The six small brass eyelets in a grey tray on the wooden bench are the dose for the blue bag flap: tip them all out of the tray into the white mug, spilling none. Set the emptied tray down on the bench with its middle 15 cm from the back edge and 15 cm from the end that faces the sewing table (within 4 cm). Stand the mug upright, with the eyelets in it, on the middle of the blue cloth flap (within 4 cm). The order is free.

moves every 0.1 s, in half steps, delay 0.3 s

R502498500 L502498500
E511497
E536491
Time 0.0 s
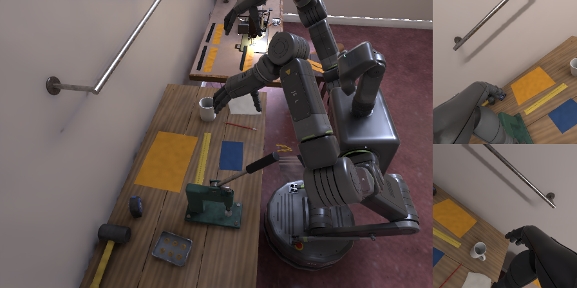C551 R525616473500600500401500516096t515488623i521606624m504606625r487607622l472604602e596616511 L516627388500600500599500484096t515512623i521394624m504394625r487393622l472396602e561618319

E566483
E587477
E587477
E564483
hold
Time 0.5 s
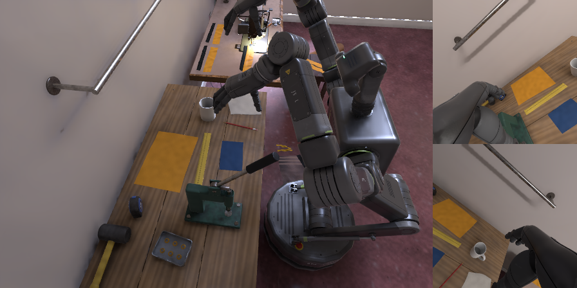C551 R525616474500600500401500516096t515488623i521606624m504606625r487607622l472604602e596616511 L516627388500600500599500484096t515512623i521394624m504394625r487393622l472396602e561618319

hold
hold
hold
hold
hold
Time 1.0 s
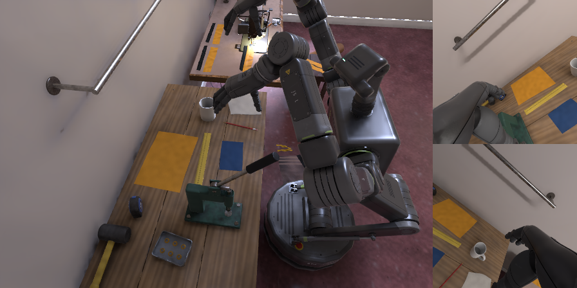C551 R525616473500600500401500516096t515488623i521606624m504606625r487607622l472604602e596616511 L516627388500600500599500484096t515512623i521394624m504394625r487393622l472396602e561618319

L497492487
L489484473
L478472450
L468464430500502500500
L457460413500504500500
L451462404e506508481
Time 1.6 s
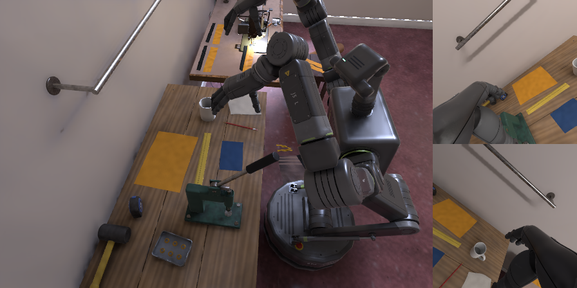C551 R525616474500600500401500516096t515488623i521606624m504606625r487607622l472604602e596616511 L514625385500600500599500484096t515512623i521394624m504394625r487393622l472396602e561618318

L448474401500502502500e507510479
L446486400500504502500e502514480
L442502400e496520481
L443514404500504500500e492522482
L442526406e490526481
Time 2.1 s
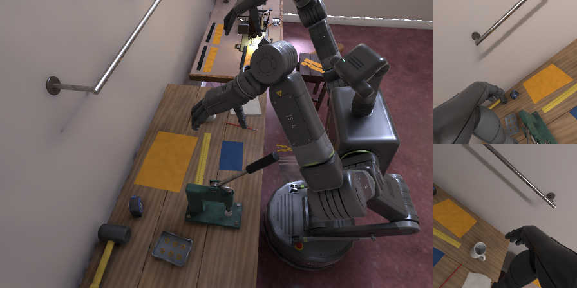C551 R525616473500600500401500516096t515488623i521606624m504606625r487607622l472604602e596616511 L501616361500600500598500481096t515512623i521394624m504394625r487393622l472396602e563620313

L443532410500504502500e489526483
L443538412e486526487
L443544414500504502500e484528490
L445554421e484528490
L448566429498504500500
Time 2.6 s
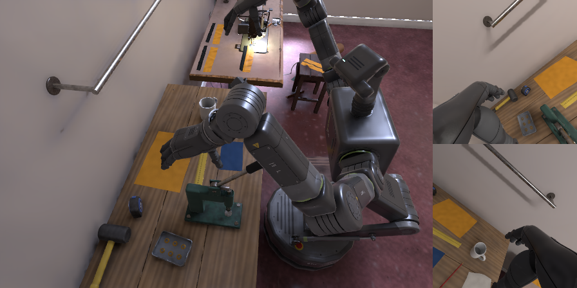C551 R525616473500600500401500516096t515488623i521606624m504606625r487607622l472604602e596616511 L485623336500600501597500477096t515512623i521394624m504394625r487393622l472396602e561627308

L451578442498504502500
L456590456500504502500
R504498501 L465600470500504502500
L470604485500504500500
L476610497500504500500e505552468
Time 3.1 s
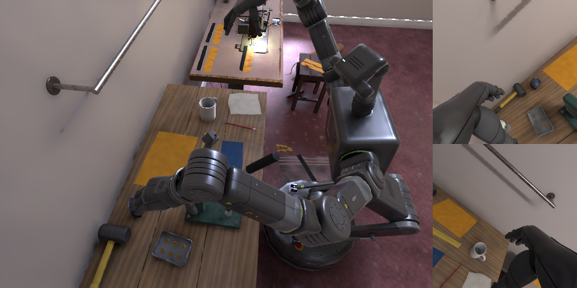C551 R525616473500600500401500516096t515488623i521606624m504606625r487607622l472604602e596616511 L470641317500600500597500474096t515512623i521394624m504394625r487393622l472396602e556635305

L480610506
L484612509500504502500
L484610509
L486610509500504500500
L489612512
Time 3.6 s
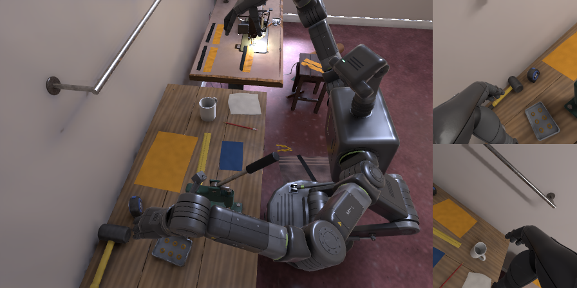C551 R525616473500600500401500516096t515488623i521606624m504606625r487607622l472604602e596616511 L463670314500600500596500471096t515512623i521394624m504394625r487393622l472396602e556650297

L493610515500502500500e502538490
L495610513500502500500e504534493
L497602514502502502500
L499596514
L502568511
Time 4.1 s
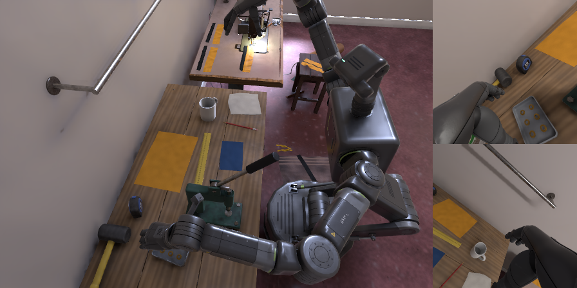C551 R525616473500600500401500516096t515488623i521606624m504606625r487607622l472604602e596616511 L459700316501600500595499468096t515512623i521394624m504394625r487393622l472396602e557662293

L503538507500502500500
L502514502
L502502502
hold
hold
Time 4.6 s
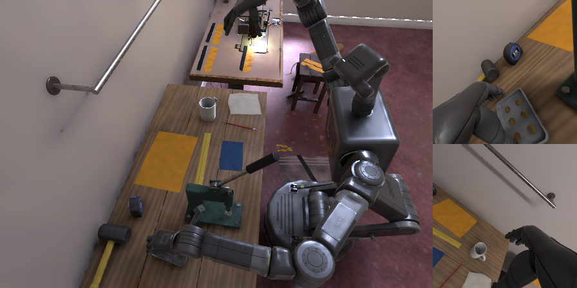C551 R525616473500600500401500516096t515488623i521606624m504606625r487607622l472604602e596616511 L459720319500600500594500467096t515512623i521394624m504394625r487393622l472396602e557670292

hold
hold
L503494503
hold
L503494503
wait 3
Lt500503499i500496498m500499499
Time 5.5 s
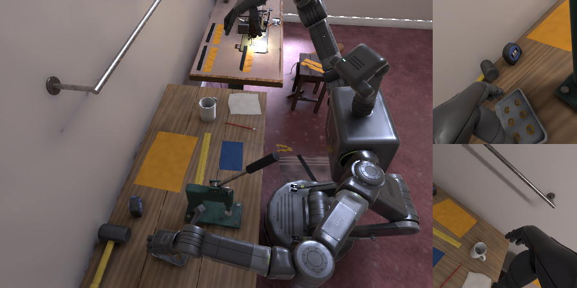C551 R525616473500600500401500516096t515488623i521606624m504606625r487607622l472604602e596616511 L459719319500600500594500467096t515512623i521394624m504394625r487393622l472396602e557670292

Lt499510495i500489494m500492496r500496498l500498499
Lt499517491i500483490m500488493r500492495l499493495
Lt501519487i500479485m500481487r500483489l499487490
Lt502514488i500484487m500487489r500482486l499486488
Lt500508492i500491491m500491492r500487490l498486486
Li500496495m500494495r500492494
hold
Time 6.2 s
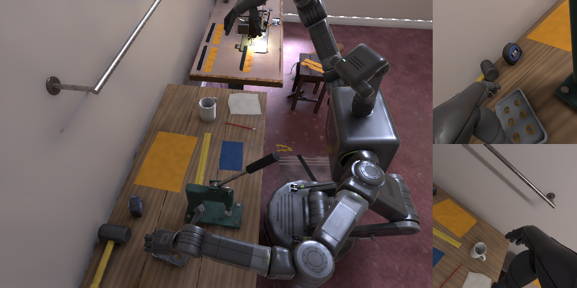C551 R525616473500600500401500516096t515488623i521606624m504606625r487607622l472604602e596616511 L459719319500600500594500467096t515532612i521376614m504377615r487380613l471386596e557670292

L502498500t500498501i500505503m500502502r500503502l501503503
L502508500t500495504i500505504m500505504r500506504
L500520498t500496504i500504504m500505504r500505504
L500532498t500497503i500502502
L502536500t501500500i500501500m500499500
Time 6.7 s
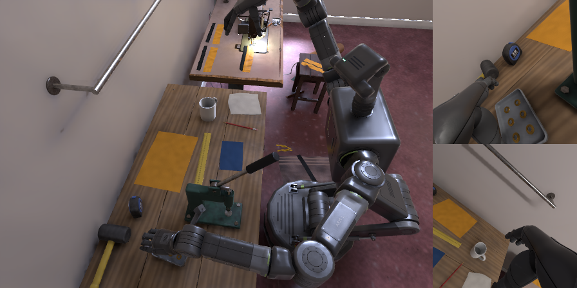C551 R525616473500600500401500516096t515488623i521606624m504606625r487607622l472604602e596616511 L459720319500600500594500466096t515535607i521373609m504372610r487372607l470379588e557670292

L503530503t500495503i500504502m500502501
L502516502t500499502i500499500m500499500
L502504500t500497502i500501501m500501500
Lt500502499i500499500m500500501
Lt500499500i500502502m500502502r500502502l500503503
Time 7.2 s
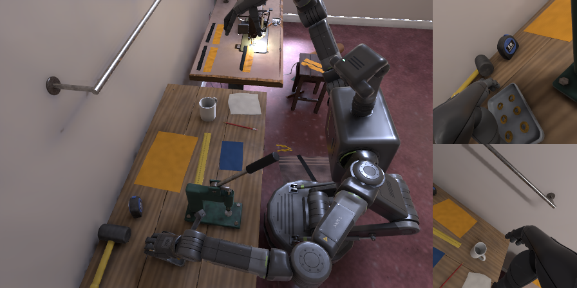C551 R525616473500600500401500516096t515488623i521606624m504606625r487607622l472604602e596616511 L459728319500600500594500466096t515530612i521378612m504376613r487375610l471382592e557673292

Lt500497502i500504504m500504504r500505504l500506505
Li500505504m500505504r500505504
Li500507505m500506504r500506504l500505504
Lt500498501i500507504m500506503r500506504l500505504
Lt500498502i500507504m500505504r500506504l500505504
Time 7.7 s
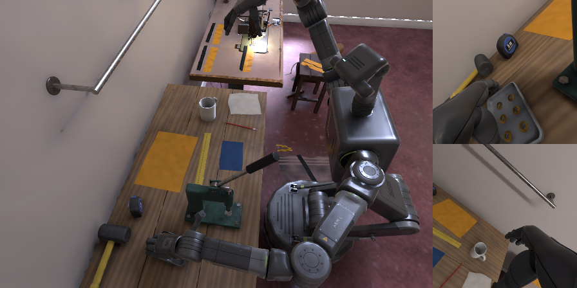C551 R525616473500600500401500516096t515488623i521606624m504606625r487607622l472604602e596616511 L459728319500600500594500467096t515528614i521379615m504378616r487378613l472387596e557674292

Lt500497502i500506503m500505503r500505503l500504503
Lt500496503i500505503m500505503r500505503l501506504
Lt500497502i501500500m500506503r500505503
Lt500500499m500505503r500505503l500504502
Lt500500499i500502501m500499500r500501500l500501500
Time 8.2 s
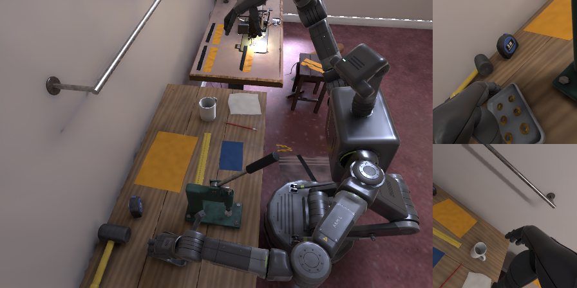C551 R525616473500600500401500516096t515488623i521606624m504606625r487607622l472604602e596616511 L459728319500600500594500467096t515524617i521388621m504387622r488387618l471394601e557674292

Lt499490503i499508503m500501499r500503501l500498499
Lt499480507i499512504m500504500r500503501
Lt500473507i500516505m500508501r500504501
Lt499476506r500506502
Li500518505m500509502
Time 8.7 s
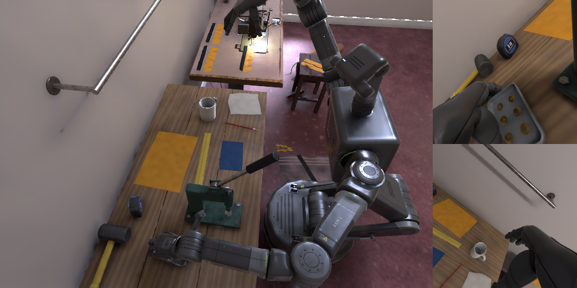C551 R525616473500600500401500516096t515488623i521606624m504606625r487607622l472604602e596616511 L459728319500600500594500467096t516521618i521388621m504389623r487390620l472397603e557674292

Lt498479505m500510502
Lr501507502
hold
hold
L502494502t497478504i500517505
L502484502
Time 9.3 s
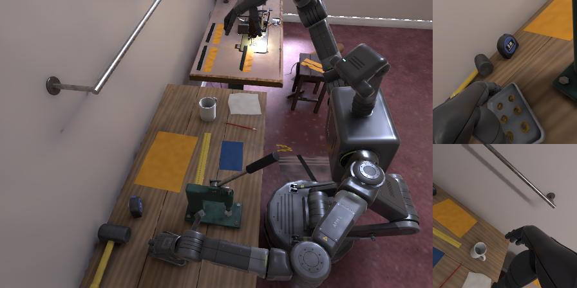C551 R525616473500600500401500516096t515488623i521606624m504606625r487607622l472604602e596616511 L459728318501600500594499467096t516520620i521388621m504389623r488389620l472396603e556673292

L506460501e505482495
L514436501e512470490
L544436497
L575452492
L597476486t496480504
L605490486
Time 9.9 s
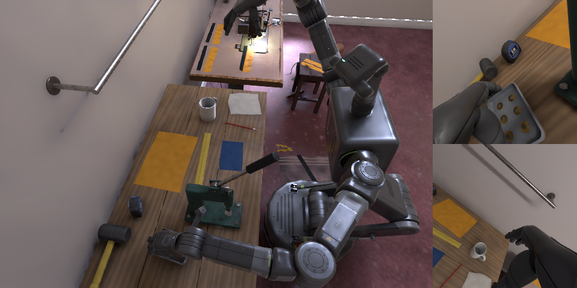C551 R525616473500600500401500516096t515488623i521606624m504606625r487607622l472604602e596616511 L460719319500600500594500467096t516519620i521388621m504389623r488389620l472396603e558670291

L609498487500506500500
L609500487500510498500
L607500486500518498500
L605500488500526498500t495481504m501511502
L602500493500532498500
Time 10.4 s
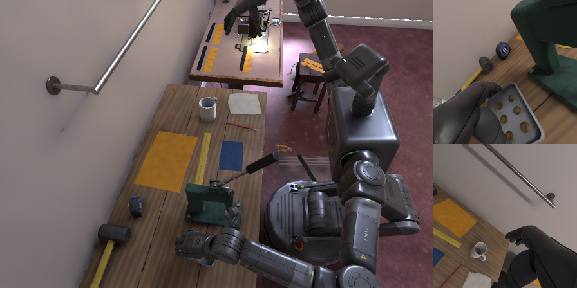C551 R525616473500600500401500516096t515488623i521606624m504606625r487607622l472604602e596616511 L486715315499600500593501464096t516519620i521388621m504389623r488389620l472396603e579670278

L598498499500534498500e579514484
L594498508500536500500e572516491
L592500518500536500500e564518495
L585498532500536498500
L578500545500536498500
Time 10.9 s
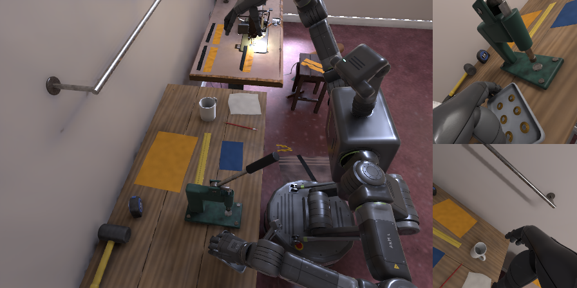C551 R525616473500600500401500516096t515488623i521606624m504606625r487607622l472604602e596616511 L513716312499600500582500443096t515519620i521388621m504389623r488389620l472396603e602673271

L568500566500534498500
L557500580500532498500
L544498593500528500500t497482504m500511502r500508502
L532498601500524500500
L519500604
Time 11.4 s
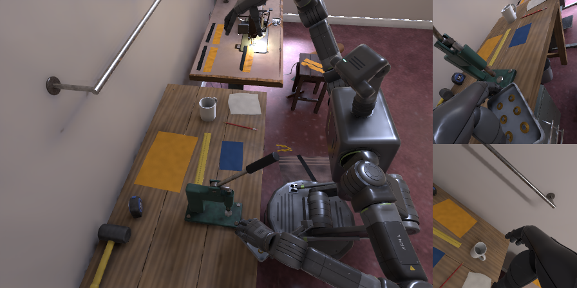C551 R525616473500600500401500516096t515488623i521606624m504606625r487607622l472604602e596616511 L533716324500600500560500420096t515519620i521388621m504389623r488389620l472396603e615676271

L508500606
L492500607
L477502606502502500500
L464502601e378480535
L455502597
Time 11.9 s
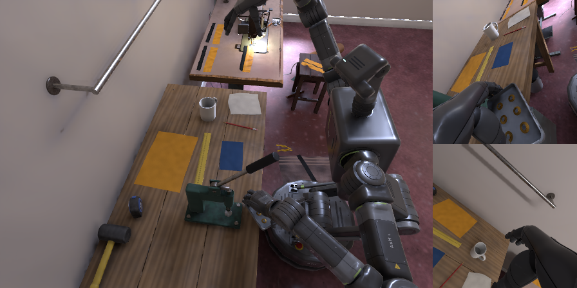C551 R525616473500600500401500516096t515488623i521606624m504606625r487607622l472604602e596616511 L539716351500600499548500413096t515519620i521388621m504389623r488389620l472396603e603674271

L450504590
L454510582
L467524560t497483504i500518506m500511502r500507502
L482538535
L496540511
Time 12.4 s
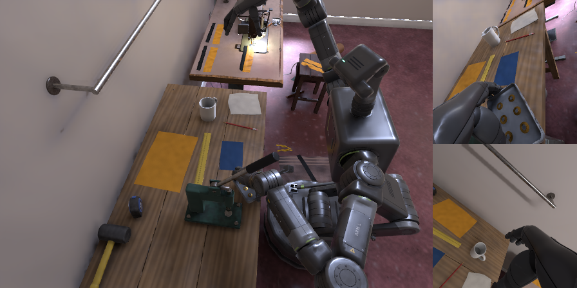C551 R525616473500600500401500516096t515488623i521606624m504606625r487607622l472604602e595616511 L528718376500600500548500412096t515519620i521388621m504389623r488389620l472396603e572669281

L500530502
L502518500
L500510500
hold
Lt498483504i500518505
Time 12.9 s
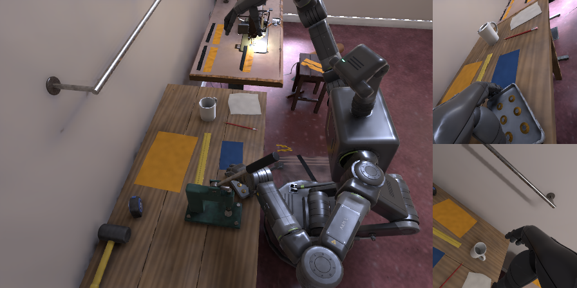C551 R525616473500600500401500516096t515488623i521606624m504606625r487607622l472604602e596616511 L524727383500600500548500412096t515520619i522388621m504389623r488389620l472396603e561671288

hold
hold
R504506491 Lt499491502i500510503m500506501r500504501
R505518478500498500500 Lt500499500i500501500m500501500r500501500
R505536458500494500500 Lt500501500i500499500m500499500r500499499l500499500
R507550438500490500500 Lt499502499i500499499m500499499r500498499l500498499
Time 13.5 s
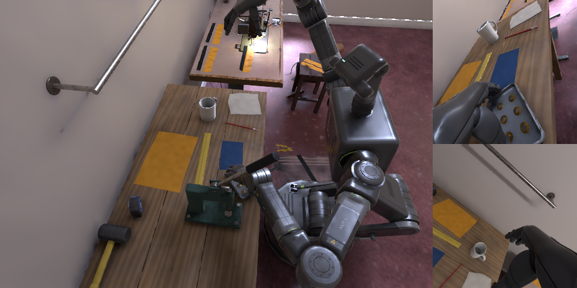C551 R525616473500600500401500516096t515488623i521606624m504606625r487607622l472604602e596616511 L524728383500600500548500412096t515520619i521388621m504389623r488390620l472396603e561671288

R508560426500488500500 Lt499502498i500499499m500498498r500498499l500497498
R507568420500488500500 Lt499502498i500498499m500497498r500497498l500496498
R507570418500486500500e481506494 Lt500505496i500492495m500492495r500492495l501493495
R510570416500484500500 L502496500t497508495i500490492m500490492r500490493l500489491
R510570416498484500500 L502480500t499505496m500492493
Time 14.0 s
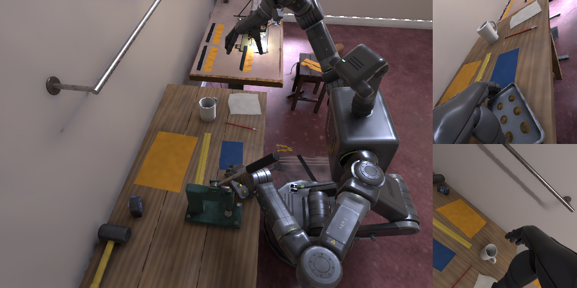C551 R526629459500600500400500509096t515488623i521606624m504606625r487607622l472604602e593618511 L524728383500600500548500412096t515523617i521386620m504387622r487387618l472395602e561671288

R507572418498484500500 L504462499t501503498i500497497r500495496
R507570420498482502500 L512440482m500498499l499496497
R509568420500482502500e465506470 L524432462
R509568418500482500500e463506463 L542450435l499496496
R510570416500482500500e460508459 L553476415l499496496
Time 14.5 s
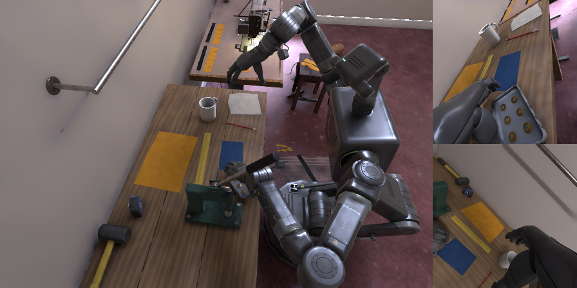C551 R527648436500600500400500495096t515488623i521606624m504606625r487607622l472604602e586620508 L524723382500600500548500412096t514531612i522376612m504376613r487376611l473386595e562670288

R507572418500482500500e456514456 L553492405
R507570422498482500500e457516454 L547492406
R506572424498482500500 L539492402
R506574426498482500500 L530492398
R505576427500482502500 L514494395
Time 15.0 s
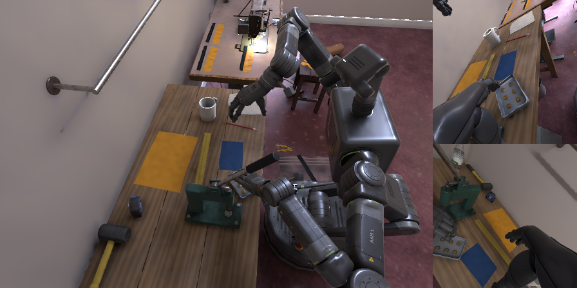C551 R529667414500600501402500478096t515488623i521606624m504606625r487607622l472604602e575622498 L535714362499600501548501412096t515531612i522376612m504375613r487375610l471380589e583670276

R505580429500484502500 L502494396e575520495
R504584431500484500500 L493496400e551520501
R502584435498486500500 L490496412
R499586438498486502500 L491496435
R500586443500488502500 L494496460
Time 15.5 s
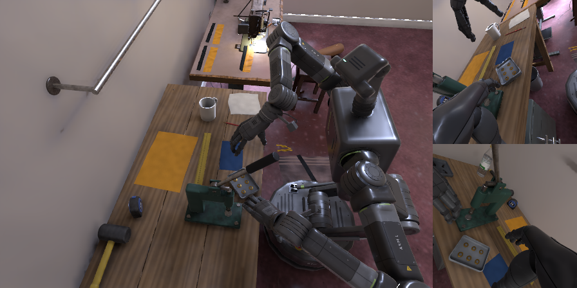C551 R530688394500600501407500463096t515488623i521606624m504606625r487607622l472604602e564629484 L540713335499600501548501412096t515531612i522376612m504376613r487375610l471380589e611676271

R500588451500490500500e467558446 L497496483
R498578461500494500500e465582462
R498560473e470586479
R499536485e480570490
R501514496498500502500 L502498502
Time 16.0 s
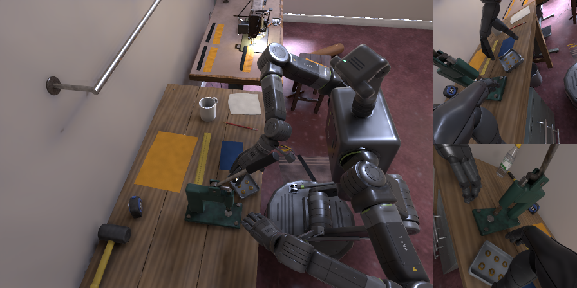C551 R530712378500600501412501453096t515488623i521606624m504606625r487607622l472604602e554641469 L538712322500600501548501412096t515531612i522376612m504376613r487375610l471380589e617678271

R502502500
hold
hold
hold
hold
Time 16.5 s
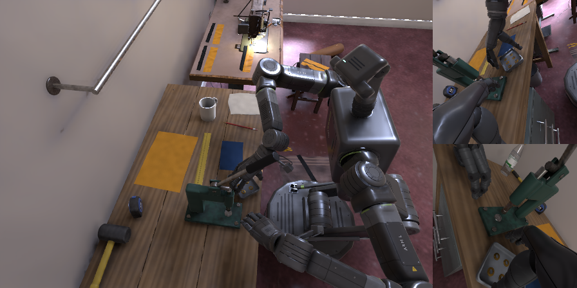C551 R529719375500600500412500452096t515488623i521606624m504606625r487607622l472604602e550656466 L538713322500600500548500412096t515531612i522376612m504376613r487375610l471380589e617677271

hold
R503496503 L502498502
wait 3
R502510500e495524495
R500522500e492544498
R500532500e492558500
R502534500e493560494
R504528501e495552495
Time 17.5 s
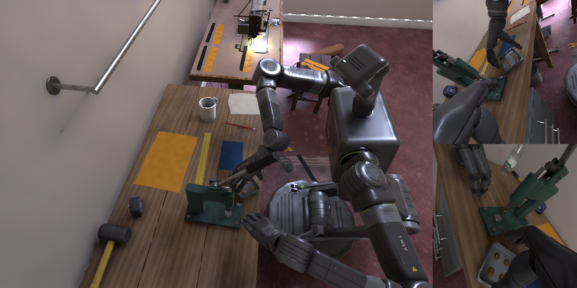C551 R529719375500600500412500452096t515488623i521606624m504606625r487607622l472604602e550657466 L538713322500600500548500412096t515531612i522376612m504376613r487375610l471380589e617677271

R502514500e498534498
R502504502
R502502502
hold
Rt500502501i500498501m500497500r500497500l500498501
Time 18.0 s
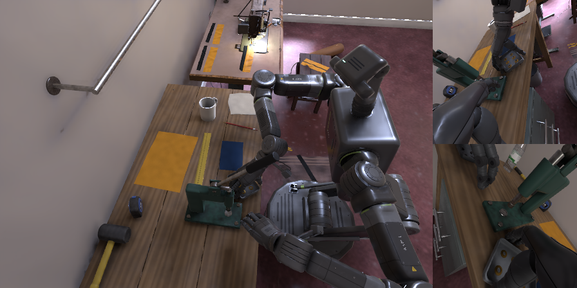C551 R529727375500600500412500452096t515488623i521606624m504606625r487607622l472604602e548670467 L537713322500600500548500412096t515531612i522376612m504376613r487375610l471380589e617677271

Rt500505501i500495501m500495500r500495500l500497502
Rt500504501m500495500r500495500
Rt500506501i500494500m500495500r500495500
Rt500506500i500495500m500495500r500495500l500497502
Ri500495500m500495500r500495500l500496502
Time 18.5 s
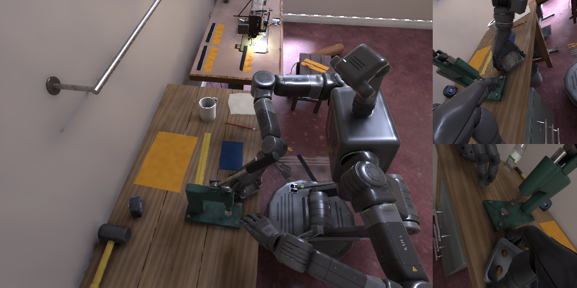C551 R529727375500600500412500452096t515492624i521601625m504603625r488603622l472602604e548671467 L538713322500600500548500412096t515531612i522376612m504376613r487375610l471380589e617677271

Rt500499500i500500501m500495500r500495500
Rt500507502i500496501m500499500r500495500l501495502
Rt500519502i500491501m500498500r500499500l501495502
Rt500530501i500486501m500496500r500498500
Rt500531500i500485501m500494500r500496501
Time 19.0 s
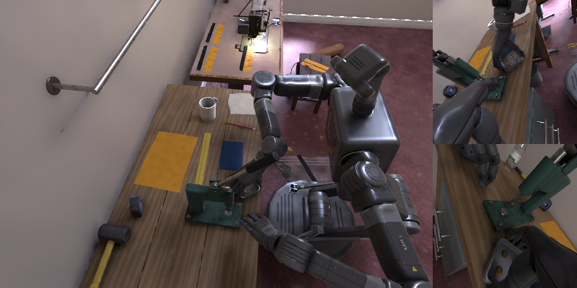C551 R529727375500600500412500452089t515493624i521598626m504596625r488596621l472598606e548671467 L538713322500600500548500412096t515531612i522376612m504376613r487375610l471380589e617677271

Rt500528500i499483501m500492500
hold
Rt499527500r501496501
hold
E498500
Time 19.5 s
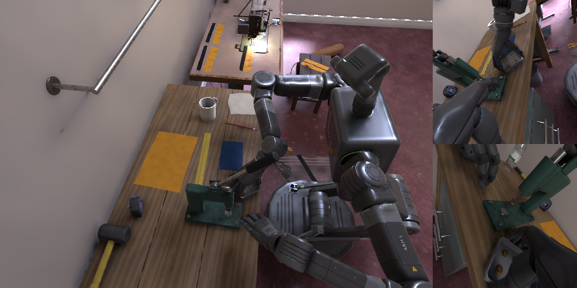C551 R529727375500600500412500452085t516498625i521597625m504597625r487597622l473593608e548671467 L538713322500600500548500412096t515531612i522376612m504376613r487375610l471380589e617677271

E482501
E452503
E418505
E394506
E388507
